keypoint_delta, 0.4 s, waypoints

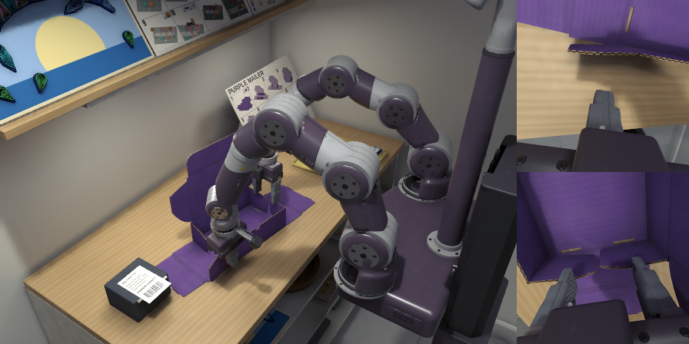R 0 881 1176, -2 100 1, -72 -2 69, 65. L -93 873 879, 5 99 16, 69 -15 71, 0. Base. Camera 962, -2 56 83, 100 3 0

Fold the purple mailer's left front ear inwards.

R501505499504500496498502503 L483552506516498495516500495 B500500500
